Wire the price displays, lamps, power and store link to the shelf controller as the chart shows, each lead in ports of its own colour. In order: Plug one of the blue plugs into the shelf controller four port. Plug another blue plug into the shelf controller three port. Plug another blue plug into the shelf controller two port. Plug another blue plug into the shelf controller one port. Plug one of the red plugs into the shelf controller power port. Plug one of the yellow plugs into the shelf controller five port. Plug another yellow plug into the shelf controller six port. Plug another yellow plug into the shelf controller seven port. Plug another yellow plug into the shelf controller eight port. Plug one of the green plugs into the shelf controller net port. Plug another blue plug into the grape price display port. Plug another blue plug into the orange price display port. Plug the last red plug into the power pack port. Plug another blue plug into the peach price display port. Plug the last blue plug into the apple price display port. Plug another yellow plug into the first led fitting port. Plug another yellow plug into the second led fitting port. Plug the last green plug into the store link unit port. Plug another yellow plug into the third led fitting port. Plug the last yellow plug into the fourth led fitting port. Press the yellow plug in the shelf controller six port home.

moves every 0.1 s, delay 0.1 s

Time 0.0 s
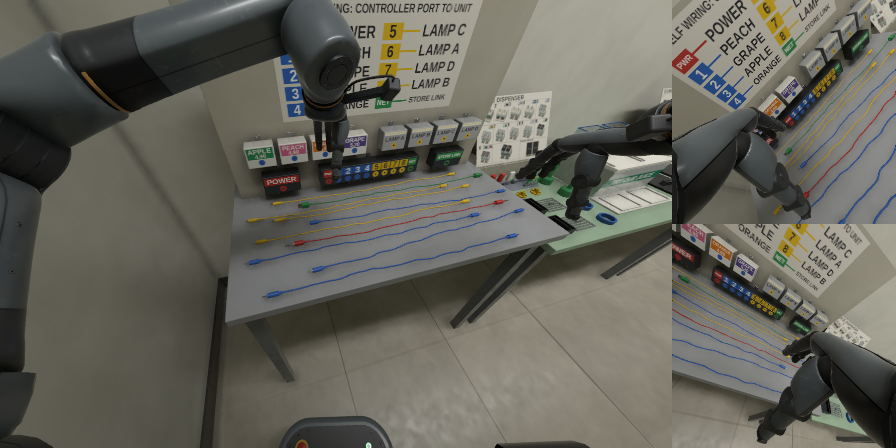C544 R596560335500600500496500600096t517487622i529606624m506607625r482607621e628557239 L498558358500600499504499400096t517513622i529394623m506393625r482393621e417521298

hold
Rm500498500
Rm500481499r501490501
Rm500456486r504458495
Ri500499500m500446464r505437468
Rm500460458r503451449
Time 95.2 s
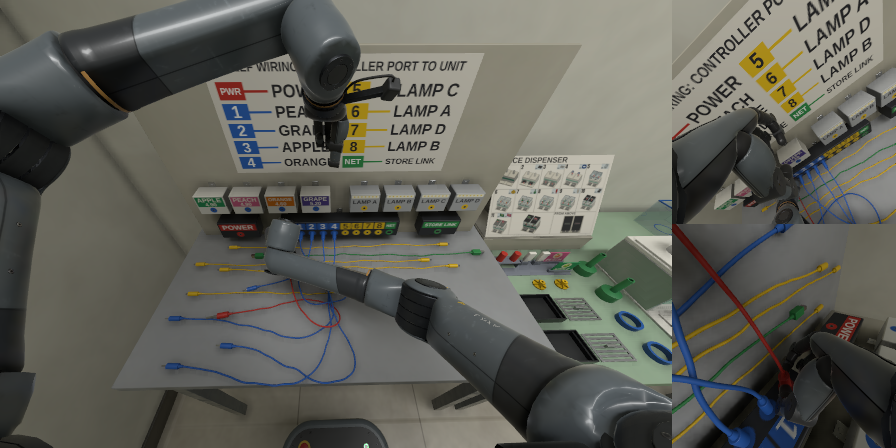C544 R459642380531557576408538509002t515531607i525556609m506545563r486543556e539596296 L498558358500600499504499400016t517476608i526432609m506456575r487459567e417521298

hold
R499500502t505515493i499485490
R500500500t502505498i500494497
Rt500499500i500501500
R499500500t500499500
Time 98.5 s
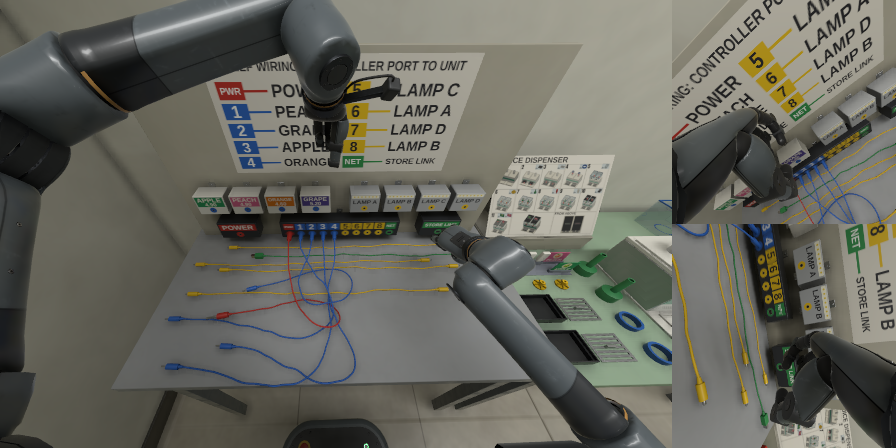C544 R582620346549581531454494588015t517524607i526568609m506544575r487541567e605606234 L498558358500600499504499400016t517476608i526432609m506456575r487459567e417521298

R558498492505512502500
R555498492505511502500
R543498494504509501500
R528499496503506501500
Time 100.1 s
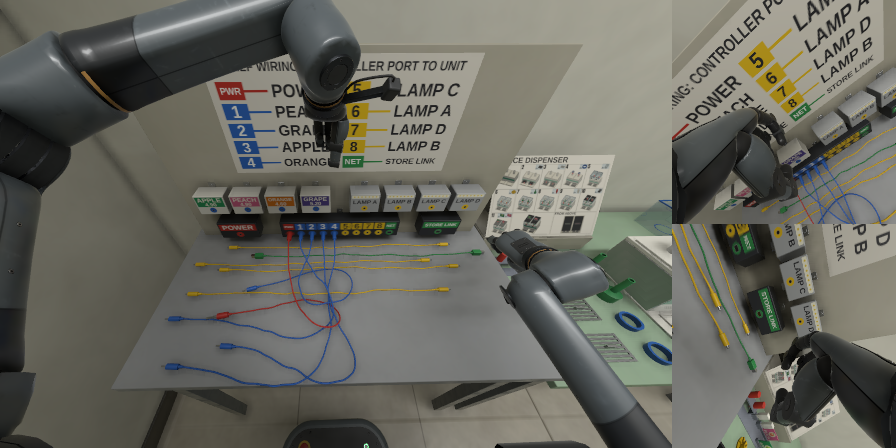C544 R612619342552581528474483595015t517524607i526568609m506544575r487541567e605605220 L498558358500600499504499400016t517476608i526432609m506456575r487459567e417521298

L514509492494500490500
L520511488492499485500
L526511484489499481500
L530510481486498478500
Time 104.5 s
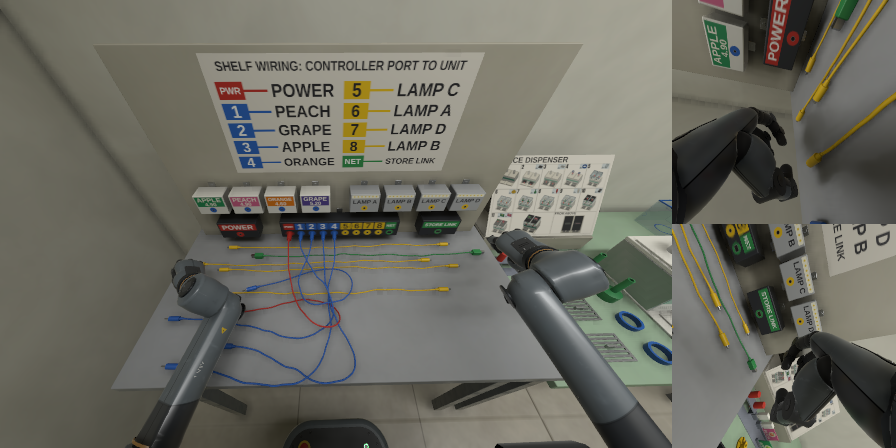C544 R612619342552581528474483595015t517524607i526568609m506544575r487541567e605605220 L391644329431572494530521407016t517476608i526432609m506456575r487459567e424622221

L499515498500500504500
L499506500
hold
hold
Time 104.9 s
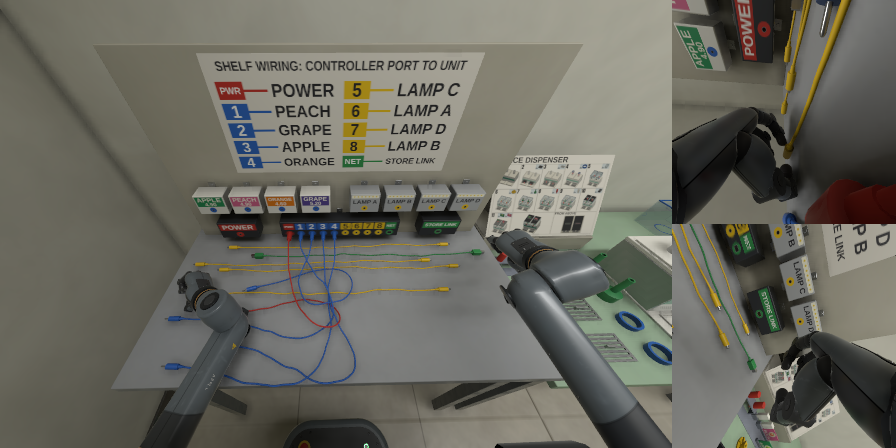C544 R612619342552581528474483595015t517524607i526568609m506544575r487541567e605605220 L390652327424564493528523407016t517476608i526432609m506456575r487459567e424622220

hold
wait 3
L503500499
L506500498
L504502499
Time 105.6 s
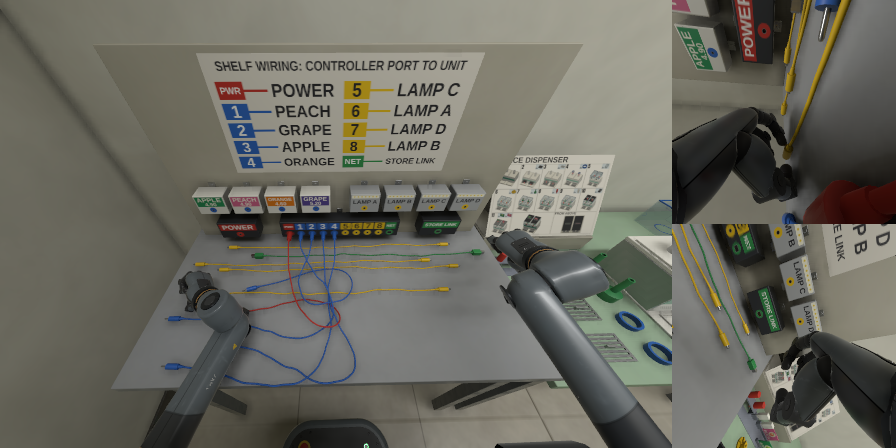C544 R612619342552581528474483595015t517524607i526568609m506544575r487541567e605605220 L391652327424564493528523407016t517476608i526432609m506456575r487459567e424622220

L501504500
L500504500
L500505500
hold
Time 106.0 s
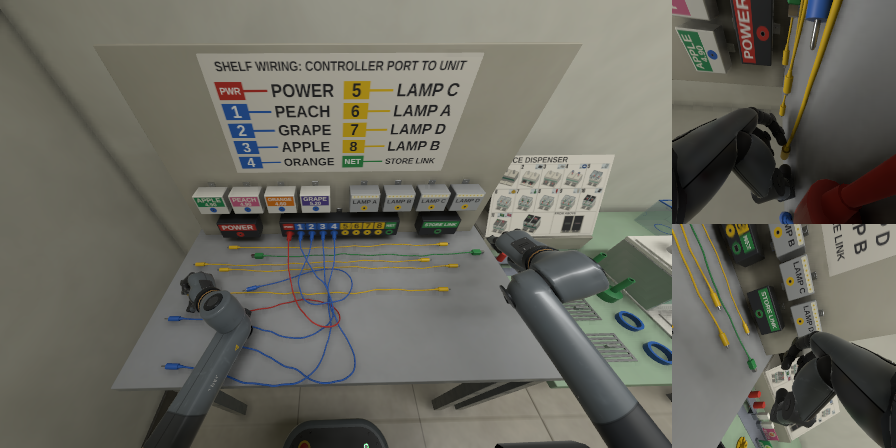C544 R612619342552581528474483595015t517524607i526568609m506544575r487541567e605605221 L392653327424564493528523407015t516475607i526432609m506456575r487459567e425622220

hold
Lt503501501
hold
Lt504502501
hold
Lt505502501
hold
Lt504499501i500503500
Lt502496501i500505500
Li500505500
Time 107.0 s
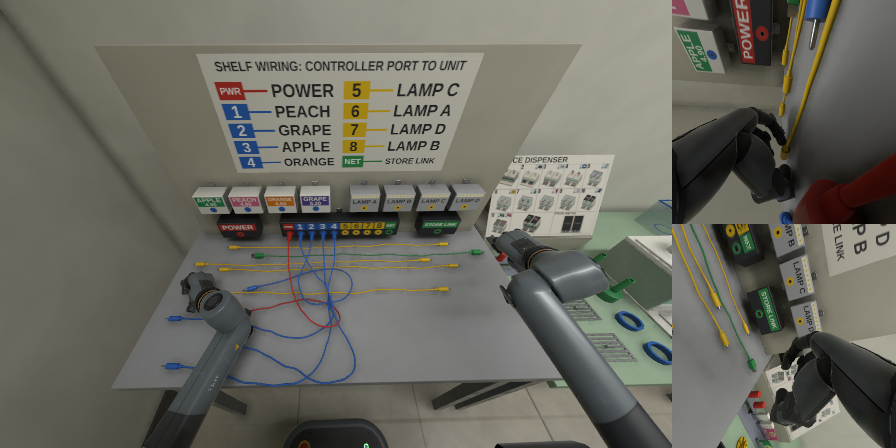C544 R612619342552581528474483595015t517524607i526568609m506544575r487541567e605605221 L392653327424564493528523407015t516476607i526432609m506456575r487459567e425622220

Lt502496500i500505500
Lt502497500i500505500
Li500505500
Lt502498500i500505500
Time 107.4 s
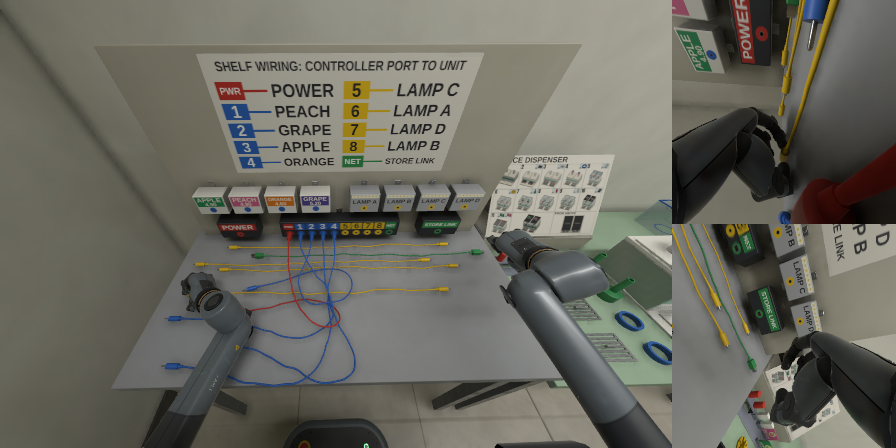C544 R612619342552581528474483595015t517524607i526568609m506544575r487541567e605605221 L392653327424564493528523407008t516471607i525439609m506456575r487459567e425622220

Lt501497500i499505500
Lt501497500i499505500
Lt501496500i500505500
Lt501498499i500504498
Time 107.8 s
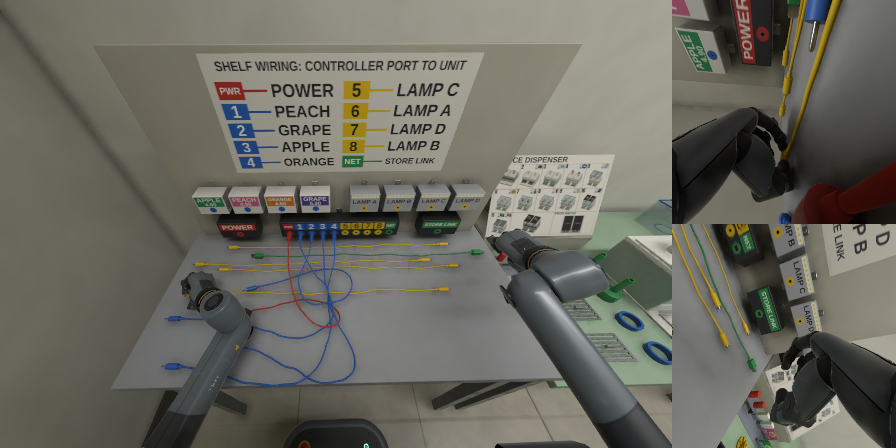C544 R612619342552581528474483595015t517524607i526568609m506544575r487541567e605605220 L392653327424564493528524407003t517469608i525443609m506456575r487459567e425622220

Lt502490495i499510493m500500498r500500498
R499500501 L498504498t503483491i499517488m500500497r500500497
Lt503481490i498518487m500500497r500500497
R499500500 Lt504480490i499520487m500500497r500500497
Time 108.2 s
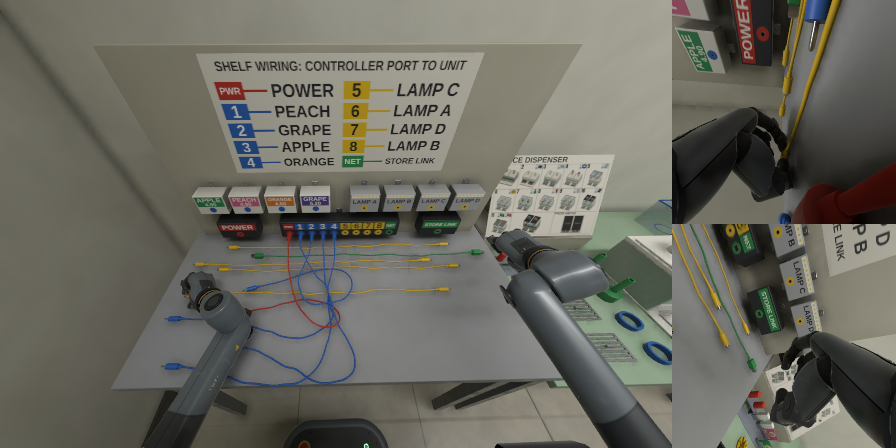C544 R612619342552581528474483595015t517524607i526568609m506544575r487541567e605605221 L392653327424564493528524407001t517467607i525444609m506456573r487459565e425622220

L499500498m500500497r500500497
L499496499m500500497r500500497
L499492500i498520485m500500497r500500497
L500490500t505485492i499517487m500500497
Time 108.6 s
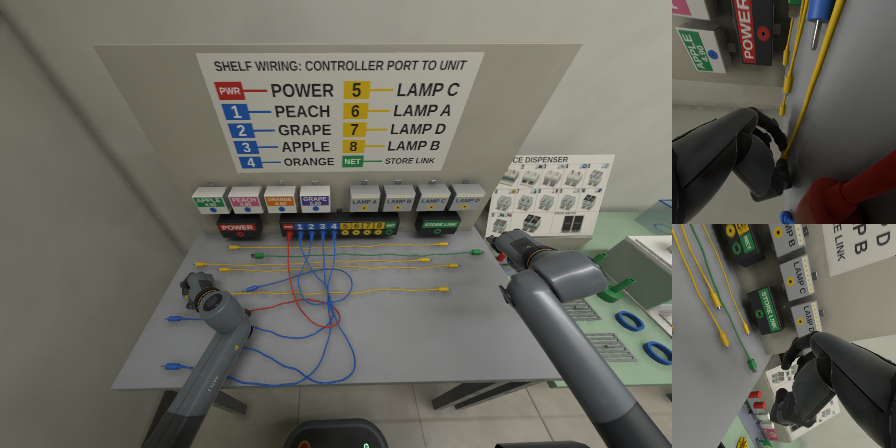C544 R612619342552581528474483595015t517524607i526568609m506544575r487541567e605605220 L392652327424564493528523407000t515466607i525444610m506456569r487459561e425622220

Lt504489495i499513491m500500497r500499497
L500498500t503492497i499510493m500500497
Lm500500497r500499498
R500500500 Lm500499498r500499499
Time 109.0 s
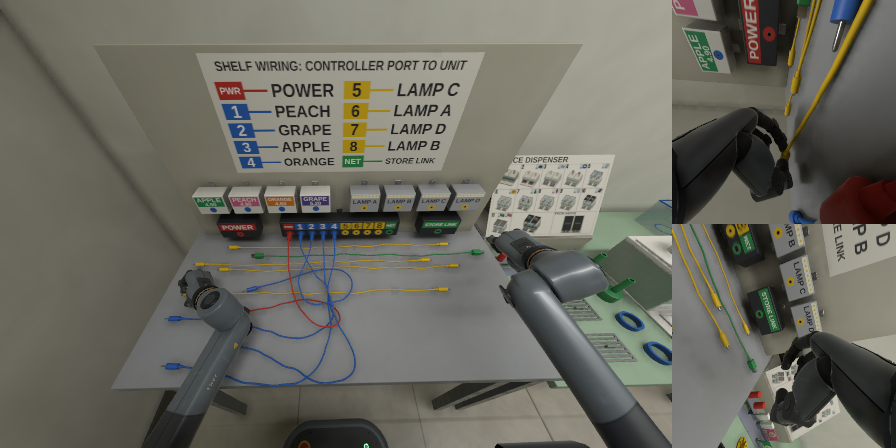C544 R612619342552581528474483595015t517524607i526568609m506544575r487541567e605605220 L392650327424564493528523407000t516466607i525444610m506456565r487458558e425622220

hold
hold
L500492500e496498500
L501484500500501500500
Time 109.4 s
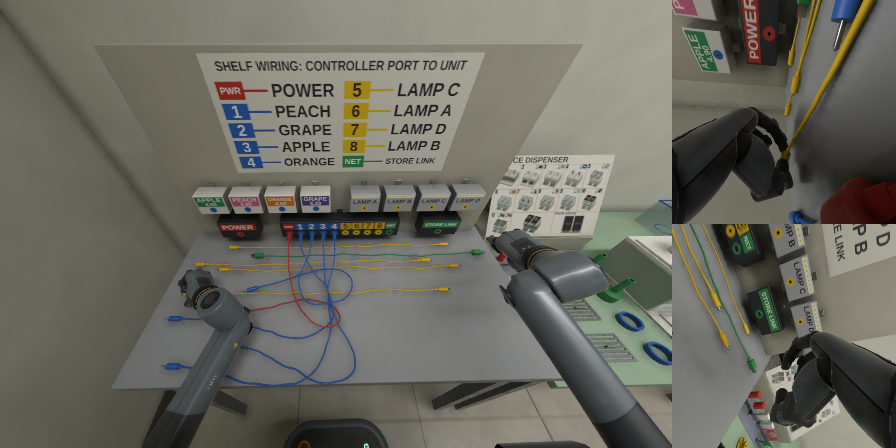C544 R612619342552581528474483595015t517524607i526568609m506544575r487541567e605605220 L392650327424564493528523407000t516467607i525444610m506455563r486458557e425622220

L506473501499503501500
L512464503498506502500
L524460507496512504500
L535461511493518506500
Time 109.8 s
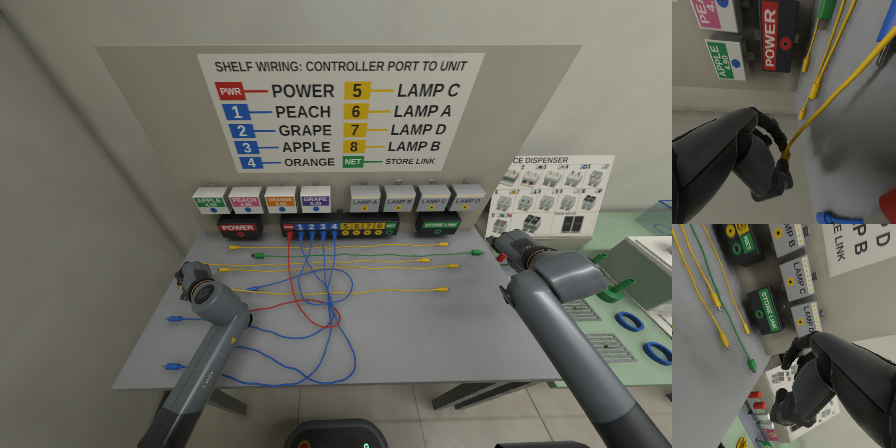C544 R612619342552581528474483595015t517524607i526568609m506544575r487541567e605605220 L395639328423563496523522405001t516467607i525444610m506455563r486458557e424622220

L541462513492522507500t503491496i499511492
L543463513492523507500t504488495i499513491e488498516
L544467513492522507500t504486494i499515489e489498521
L544472513492522506500t505484492i499517487e493499524
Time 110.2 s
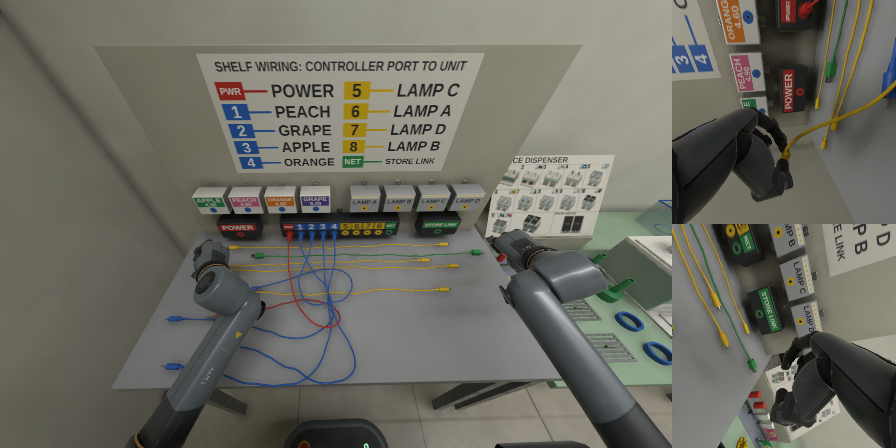C544 R612619342552581528474483595015t517524607i526568609m506544575r487541567e605605220 L412621334418556515491512401001t516467607i525444610m506455563r486458557e420621225

L544478513493521506500t505482491i499518486
L545484512493521506500t505481489i498520484
L546491512493520506500
L547497512493520505500
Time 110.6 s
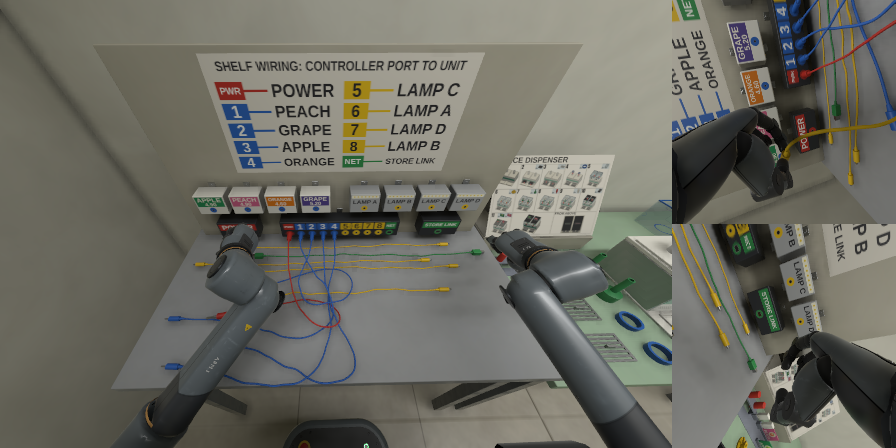C544 R612619342552581528474483595015t517524607i526568609m506544575r487541567e605605220 L432610341422551535458498409000t516466607i525444610m506455563r486458557e418621236

L547504512493519505500
L548509512493519505500
L549516512494518505500
L550522512494517505500
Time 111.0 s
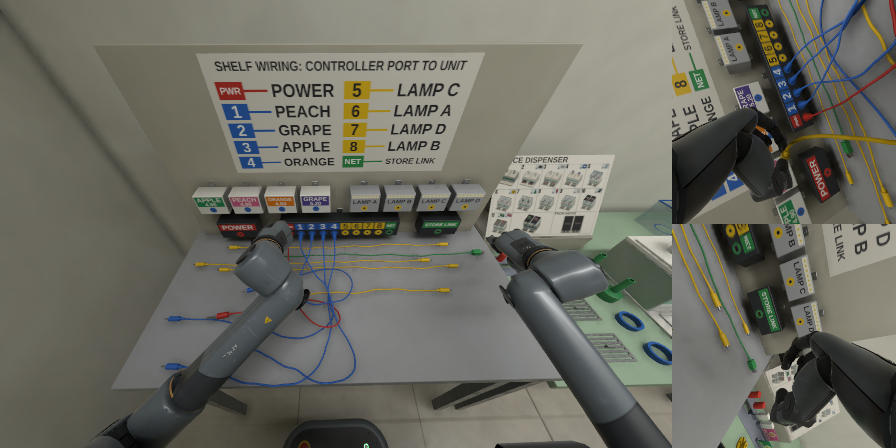C544 R612619342552581528474483595015t517524607i526568609m506544575r487541567e605605220 L453611348430550552434485426000t515466607i525444610m506455563r486458557e420620247

L550525512494517504500
L550527512494518504500
L550528512494517504500
L549528512494517504500
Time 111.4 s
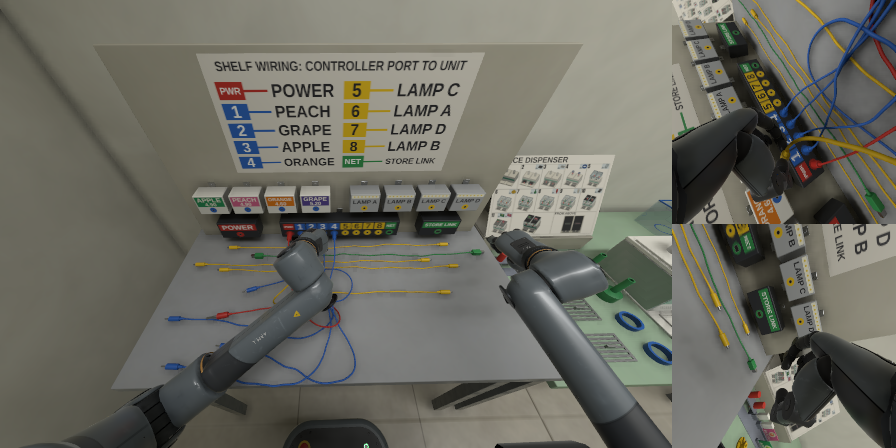C544 R612619342552581528474483595015t517524607i526568609m506544575r487541567e605605220 L473620353440550563421474445000t515466607i525444610m506455563r486458557e425619256

L546527513495516504500
L541525515495514503500
L532523518496511502500
L523520521497508501500
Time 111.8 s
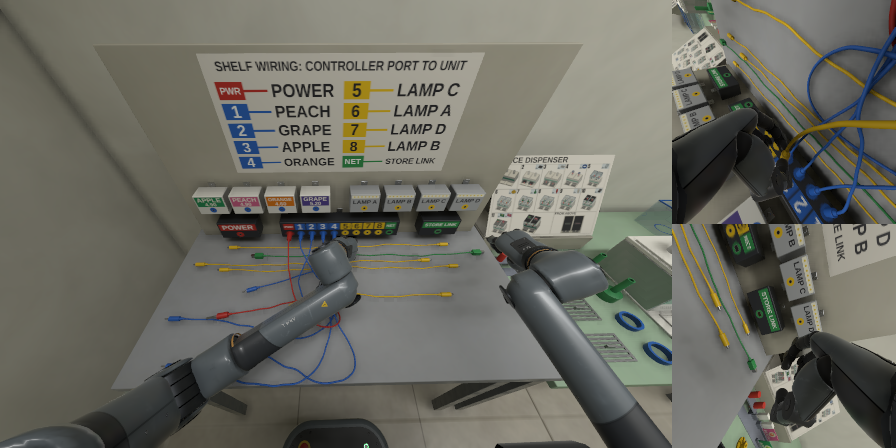C544 R612619342552581528474483595015t517524607i526568609m506544575r487541567e605605220 L497634361455552572412464471000t515466607i525444610m506455563r486458557e432617266

L512517524498505500500
L504514524
L500510519500501499500e502493511
L499506513e498493510
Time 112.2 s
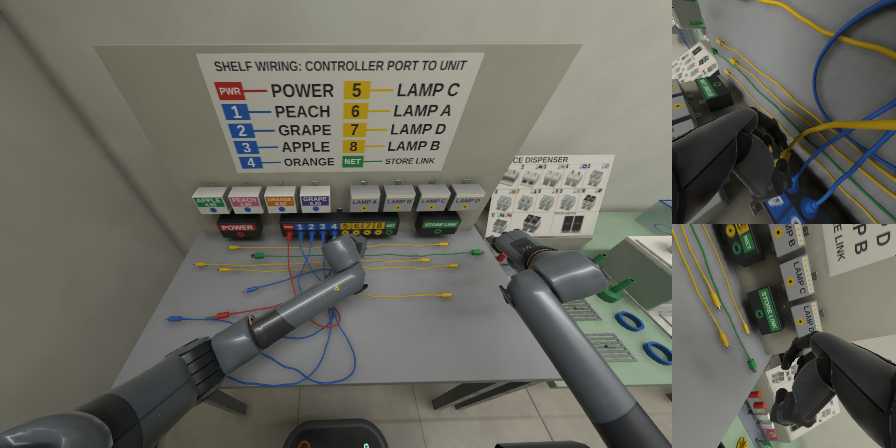C544 R612619342552581528474483595015t517524607i526568609m506544575r487541567e605605220 L504642371460553574410461479000t515466607i525444610m506455563r486458557e437613274

L498504507t506483491i499519484e498496506
L499501502t506487494i499516488m500500499r500499499
Lt505492496i499512491
Lt504492497i499511492
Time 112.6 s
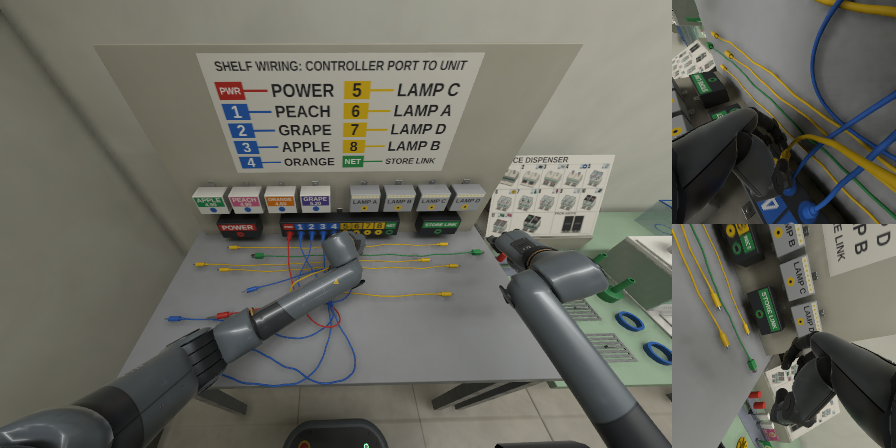C544 R612619342552581528474483595015t517524607i526568609m506544575r487541567e605605220 L504643374460553575410461480000t516466607i525444610m506455563r486457557e437611276

hold
Lm500500501
hold
hold
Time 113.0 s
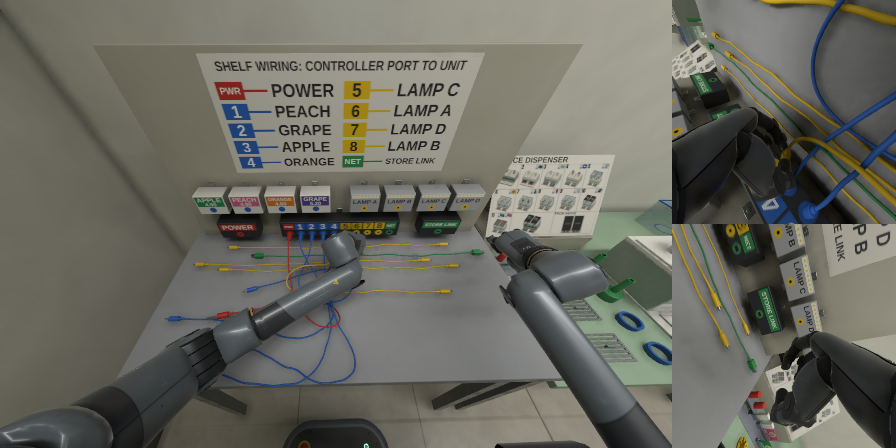C544 R612619342552581528474483595015t517524607i526568609m506544575r487541567e605605220 L504643374460553575410462480002t518468608i525445609m506455562r486457556e437611276

hold
hold
hold
hold
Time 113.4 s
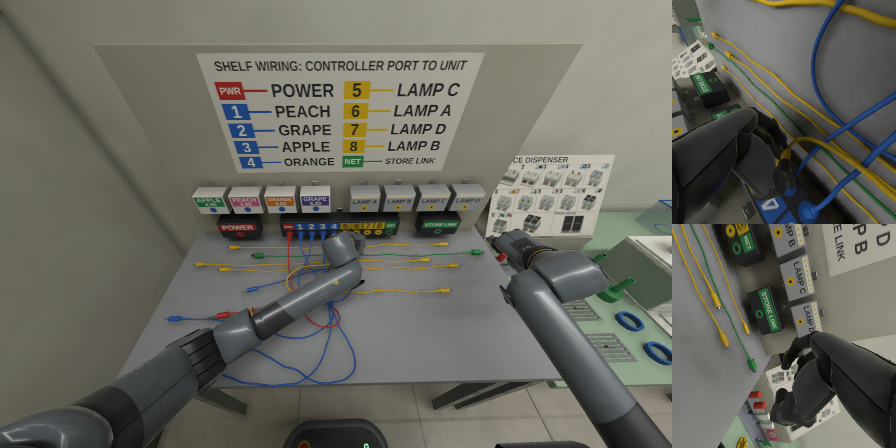C544 R612619342552581528474483595015t517524607i526568609m506544575r487541567e605605220 L504643374460553575410462480002t518468608i525445609m506455563r486457556e437611276

L505495502495501500500
L510491504492501500500e506486518
L508493505494500500500t501490496r500500501e502486518
L502498505t501491496e499491511
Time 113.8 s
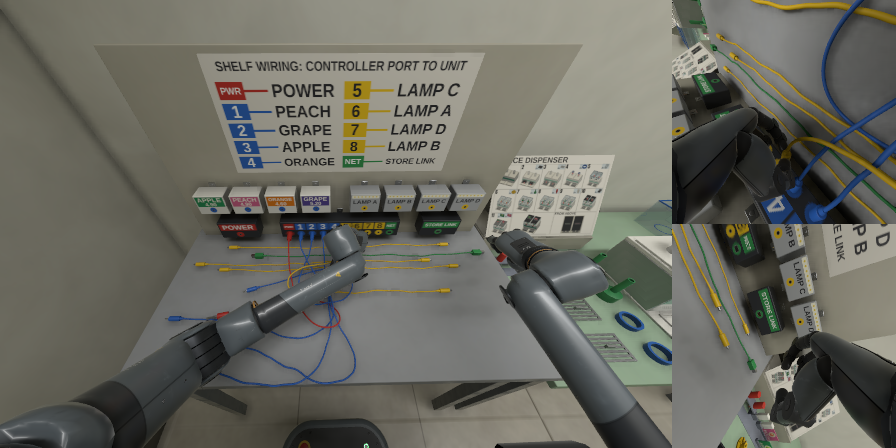C544 R612619342552581528474483595015t517524607i526568609m506544575r487541567e605605220 L506642375461557573410461482002t518468608i525445609m506455563r486457556e438608280

L500499505
L499499505
L500499505
L500499504
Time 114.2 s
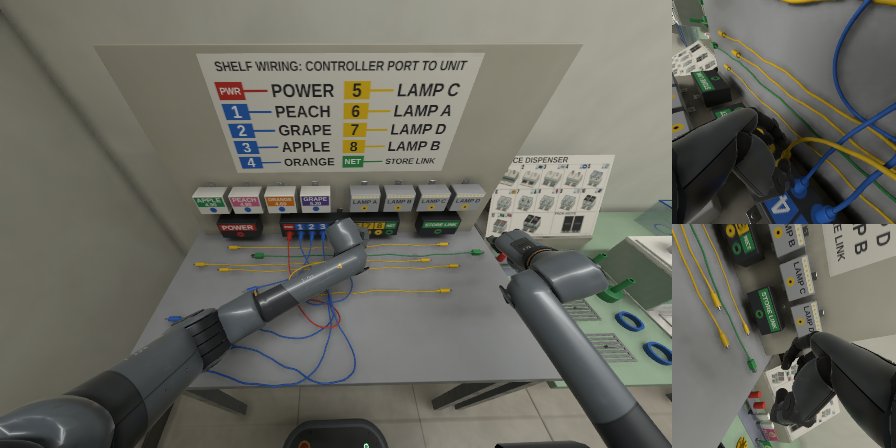C544 R612619342552581528474483595015t517524607i526568609m506544575r487541567e605605220 L507641377461559570410460484001t517468608i525445609m506455563r486457557e438606283

L500500504t502488495i499512492
L499500503t502486494i499513491
Lt502484493i499515489
Lt503482492i499517488
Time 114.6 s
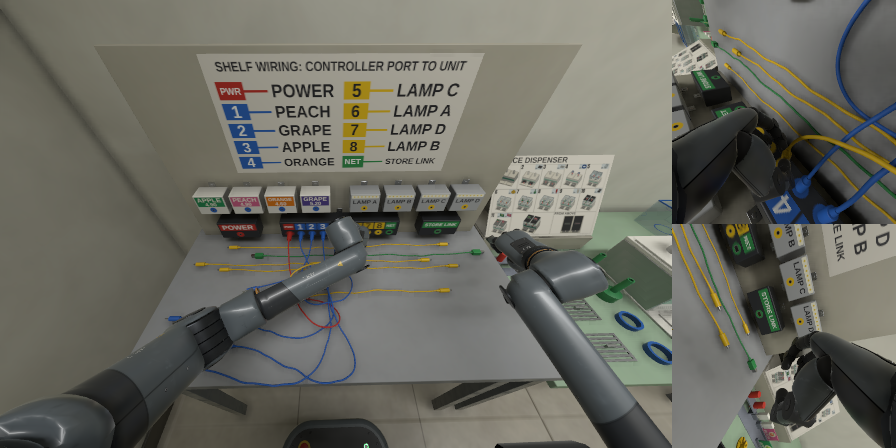C544 R612619342552581528474483595015t517524607i526568609m506544575r487541567e605605221 L507641378461560570410460484002t518468607i525445609m506455563r486457557e439605284

Lt503480490i499518486
Lt503479489i498519485
hold
hold
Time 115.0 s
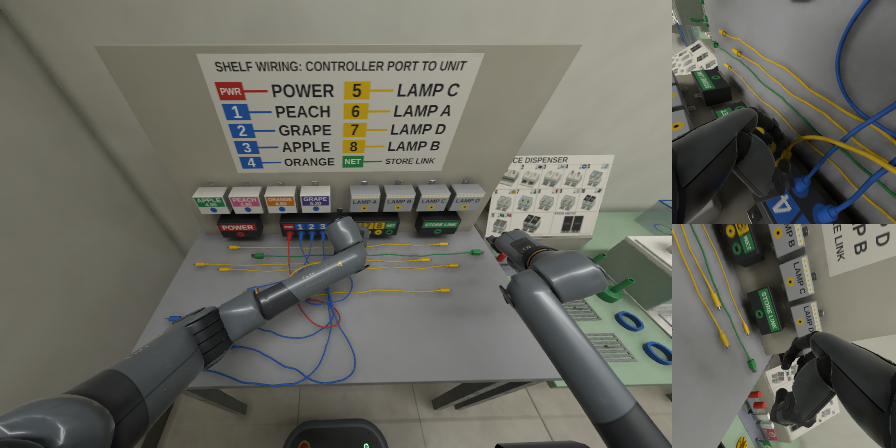C544 R612619342552581528474483595015t517524607i526568609m506544575r487541567e605605221 L507641378461560570410461484001t517468608i525445609m506455563r486457557e439605284

hold
hold
L499500504
L498500506
L498500508
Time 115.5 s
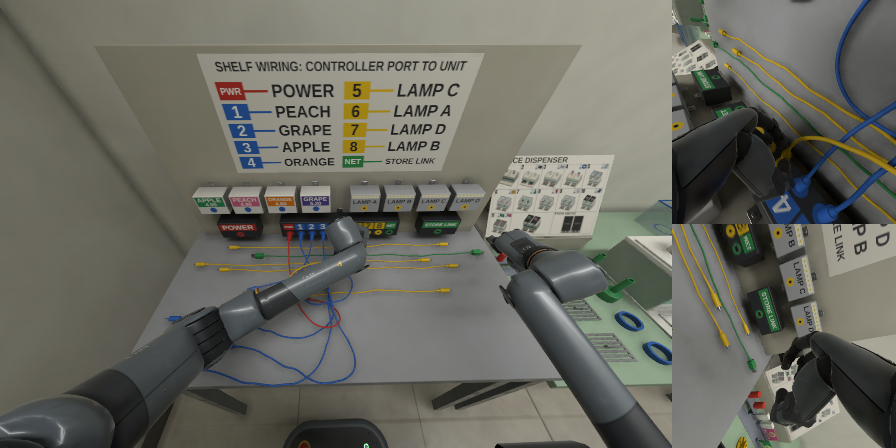C544 R612619342552581528474483595015t517524607i526568609m506544575r487541567e605605221 L507641378461560570410461484001t517468608i525445609m506455563r486457557e439605284

L498500510
L497500511
L497500510
hold
